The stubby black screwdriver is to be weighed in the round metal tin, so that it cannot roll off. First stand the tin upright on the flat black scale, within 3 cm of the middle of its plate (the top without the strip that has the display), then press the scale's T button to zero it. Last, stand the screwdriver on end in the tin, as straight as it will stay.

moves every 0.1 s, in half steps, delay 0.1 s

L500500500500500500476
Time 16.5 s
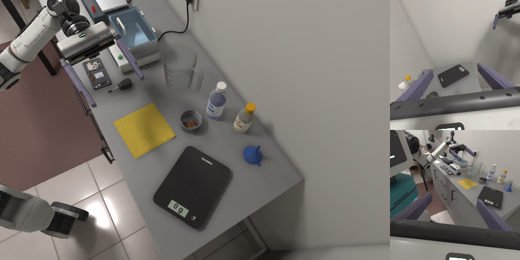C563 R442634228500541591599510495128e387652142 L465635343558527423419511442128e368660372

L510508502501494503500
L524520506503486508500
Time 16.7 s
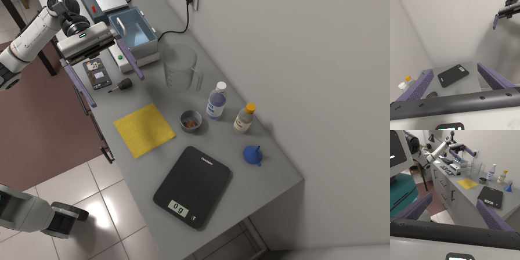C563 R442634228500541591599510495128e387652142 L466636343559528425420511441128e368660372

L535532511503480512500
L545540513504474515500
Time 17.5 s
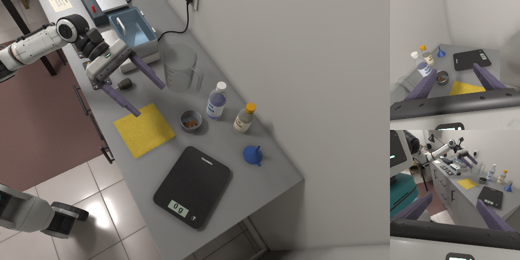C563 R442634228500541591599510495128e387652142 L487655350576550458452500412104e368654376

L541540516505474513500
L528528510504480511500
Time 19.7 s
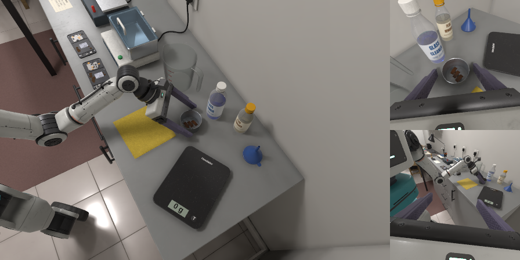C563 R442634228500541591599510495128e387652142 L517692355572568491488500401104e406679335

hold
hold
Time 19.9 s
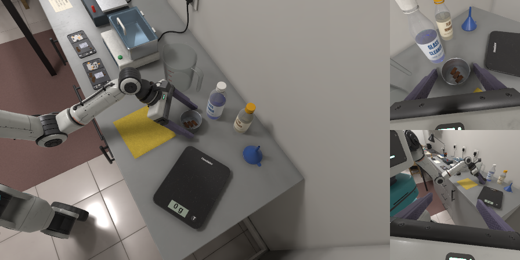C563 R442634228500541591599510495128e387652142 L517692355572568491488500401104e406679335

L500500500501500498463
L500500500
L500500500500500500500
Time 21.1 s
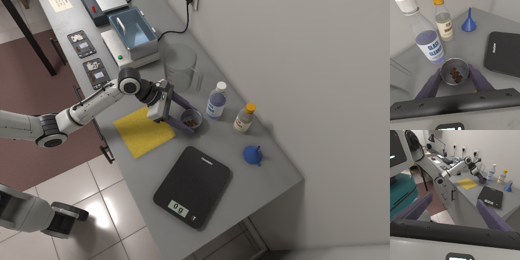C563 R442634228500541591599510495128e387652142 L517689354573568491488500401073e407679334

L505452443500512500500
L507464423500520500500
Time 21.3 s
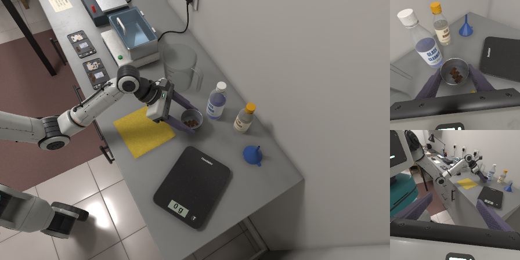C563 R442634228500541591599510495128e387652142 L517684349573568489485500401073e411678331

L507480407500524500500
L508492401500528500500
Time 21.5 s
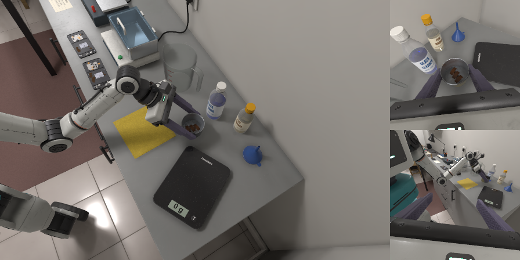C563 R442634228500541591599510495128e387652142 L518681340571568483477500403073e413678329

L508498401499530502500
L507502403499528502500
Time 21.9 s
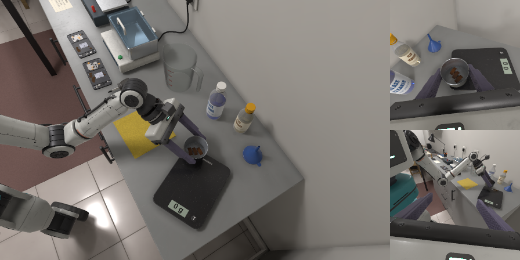C563 R442634228500541591599510495128e387651142 L520680318566569469457500410073e416677324

L504518439498516499500
L503526453498510499500
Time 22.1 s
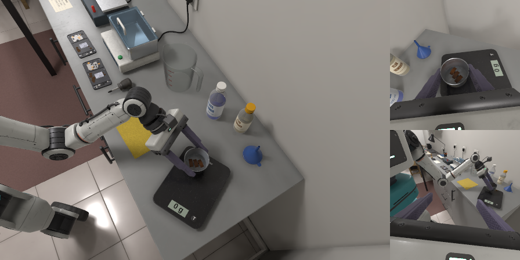C563 R442634228500541591599510495128e387651142 L521682310563569464450500413073e416677322

L502528470500506500500
L501524483
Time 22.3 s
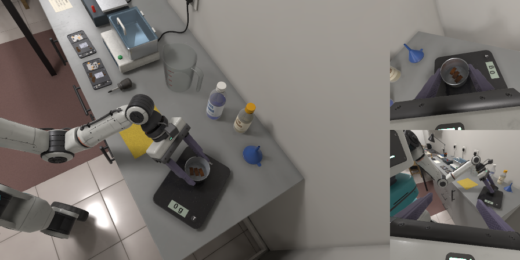C563 R442634228500541591599510495128e387651142 L521685305562568462447500415073e415678321

L499516491500502500500
L499508497
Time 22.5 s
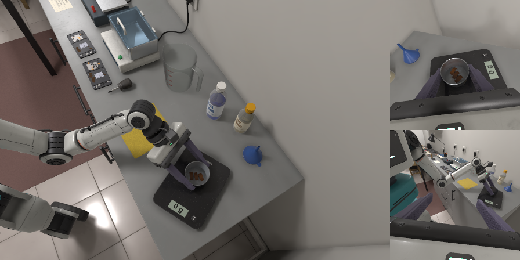C563 R442634228500541591599510495128e387651142 L521688303561568461446500416073e415678320

hold
hold
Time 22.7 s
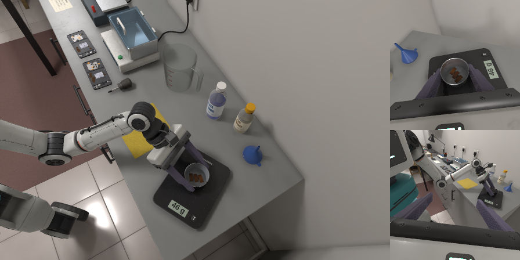C563 R442634228500541591599510495128e387651142 L521688303562568461446500416073e414678320

L500500500500500500522
hold
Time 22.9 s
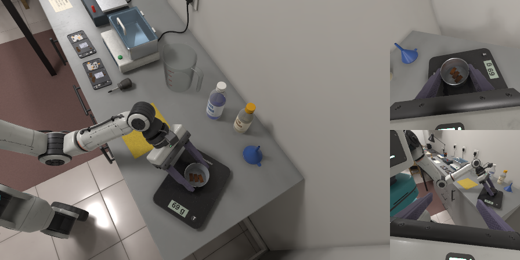C563 R442634228500541591599510495128e387651142 L521688303562568461446500416073e414678320

hold
hold
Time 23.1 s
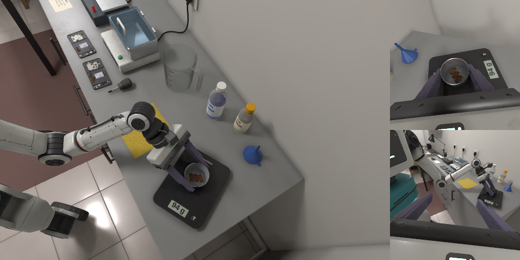C563 R442634228500541591599510495128e387651142 L521688303562568461446500416073e414678320

hold
hold
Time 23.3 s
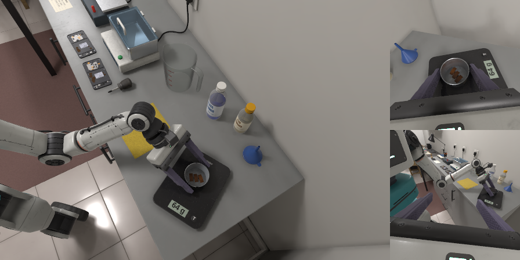C563 R442634228500541591599510495128e387651142 L521688303562568461446500416095e414678320

L497488503
L490464509
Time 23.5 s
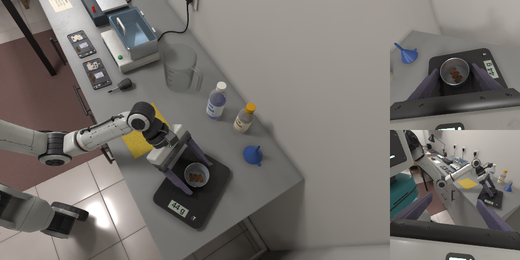C563 R442634228500541591599510495128e387651142 L521688303562568461446500416095e415678320

L484442506
L479426493500504500500
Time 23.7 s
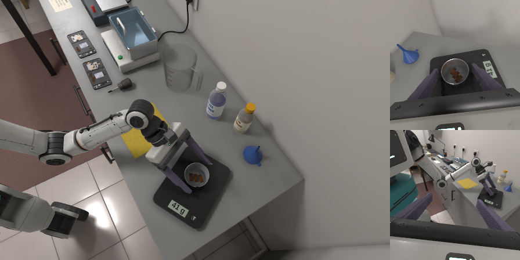C563 R442634228500541591599510495128e387651142 L520683305562568461446500416095e416677321

L482442466500508500500
L492478431500514500500e515492485
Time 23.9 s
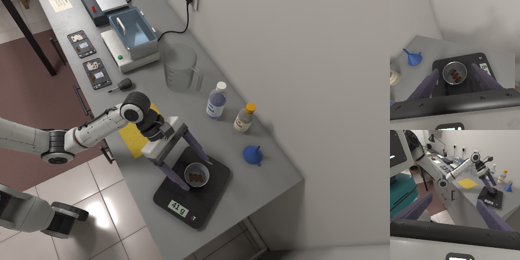C563 R442634228500541591599510495128e387651142 L517674303561568460445501417095e419676320

L502510414500516500500e508498477
L506526415500514500500
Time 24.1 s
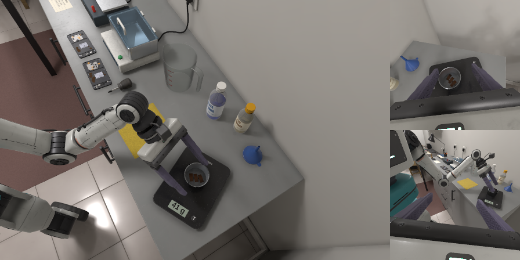C563 R442634228500541591599510495128e387652142 L517674294559568456440500420095e419675318

L508530425500514500500
L508526436498512499500
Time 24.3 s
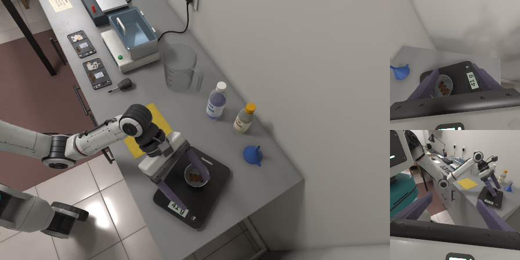C563 R442634228500541591599510495128e387652142 L518678283555568453435501424095e420676315

L505522448498508499500
L503518458500508500500
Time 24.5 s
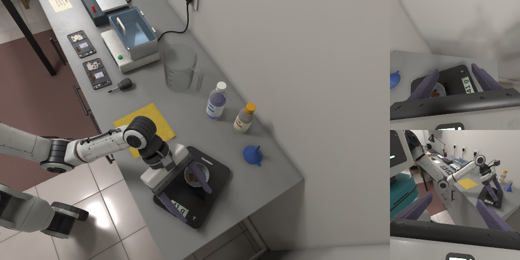C563 R442634228500541591599510495128e387652142 L519680278554568451433500426095e419676312

L503512473
hold
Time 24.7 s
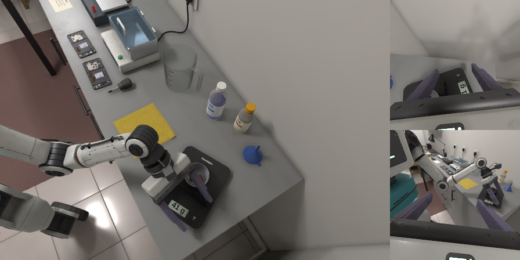C563 R442634228500541591599510495128e387652142 L519682274553568449430500428095e420675311

hold
hold
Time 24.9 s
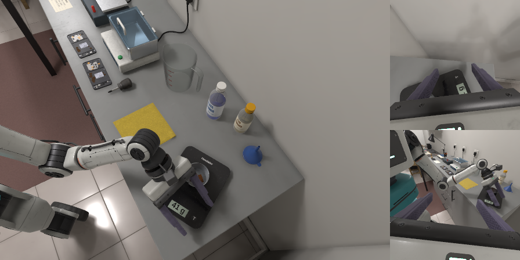C563 R442634228500541591599510495128e387652142 L519682273553568449430500428095e420676310

hold
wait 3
L500510500500500500460
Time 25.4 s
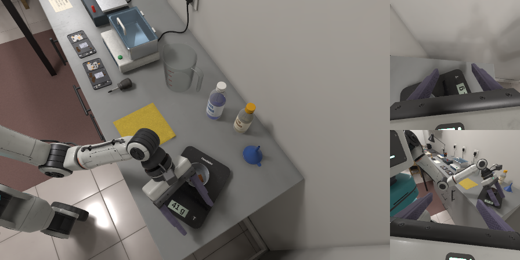C563 R442634228500541591599510495128e387652142 L519682274553568449431500428095e420676311

L500518500500500500460
L501520498500500500460
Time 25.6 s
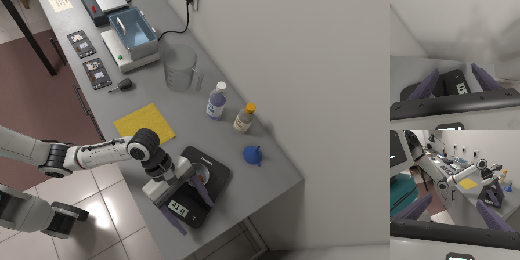C563 R442634228500541591599510495128e387652142 L519684274553568449431500428091e419676311

L501518498500500500460
L499516497500500500460
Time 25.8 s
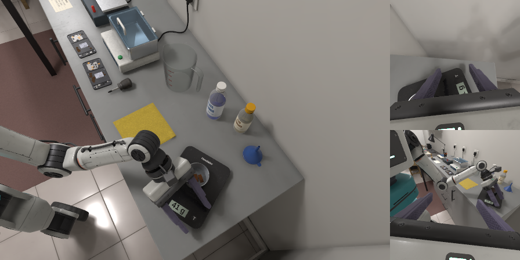C563 R442634228500541591599510495128e387652142 L519686273553568449431500428055e418677310

L498514499500500500460
L500512500500500500460
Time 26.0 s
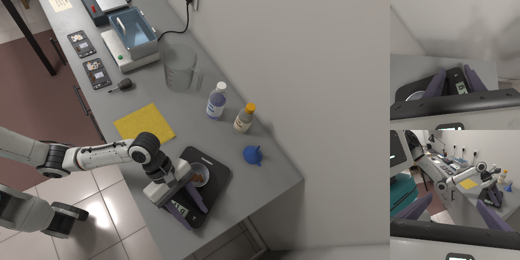C563 R442634228500541591599510495128e387652142 L519687273553568449431500428038e417677310

L501510498500500500472
L501508498
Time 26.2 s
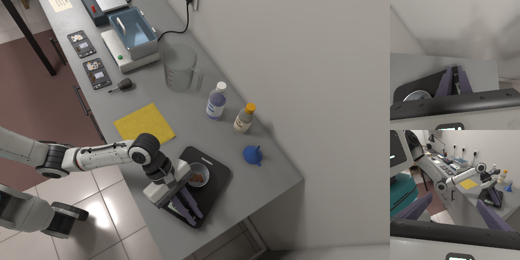C563 R442634228500541591599510495128e387652142 L519688273553568449431500428000e417677310

L500508500
L500510500
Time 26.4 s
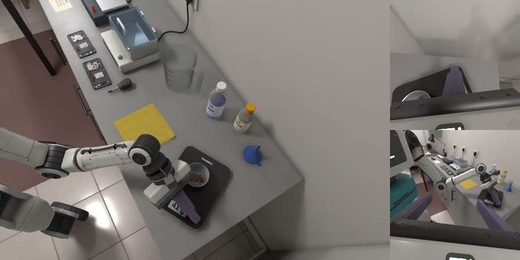C563 R442634228500541591599510495128e387652142 L519689273553568449430500428000e417677310

L500510500
L500508500
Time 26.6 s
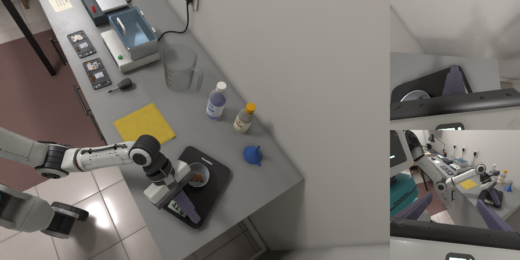C563 R442634228500541591599510495128e387652142 L519690273553568449431500428000e416678310

hold
L498506499
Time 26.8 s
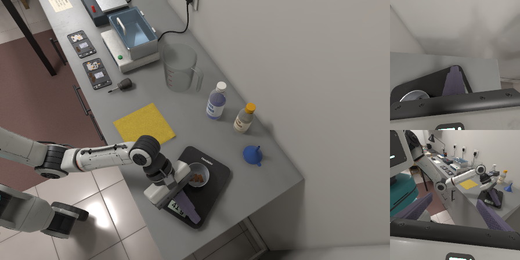C563 R442634228500541591599510495128e387652142 L519690273553568449431500428000e416678310

L498502499
L499474502
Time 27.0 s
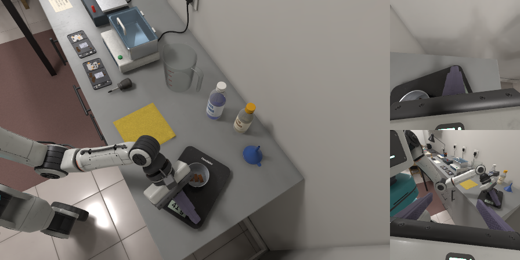C563 R442634228500541591599510495128e387652142 L519690273553568449431500428000e416678310

L500448500
L500458500
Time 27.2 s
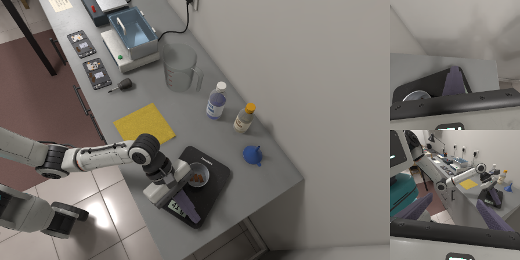C563 R442635228500541591599510495128e387652142 L519685273553568449431500428000e418676310

L500484500
hold
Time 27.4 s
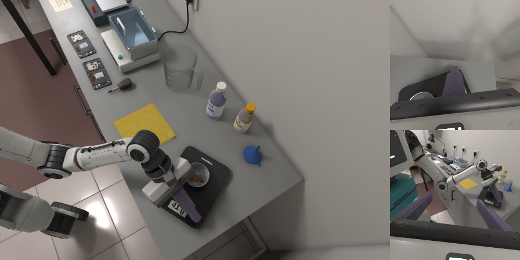C563 R442634228500541591599510495128e387652142 L519683273553568449431500428000e419676310

hold
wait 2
L485488520510508498540e502498525
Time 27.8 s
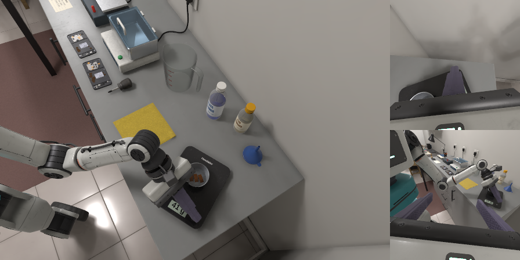C563 R442634228500541591599510495128e387652142 L519683273553568449431500428000e419676310

L468476543519516497540
L455466564528522497540
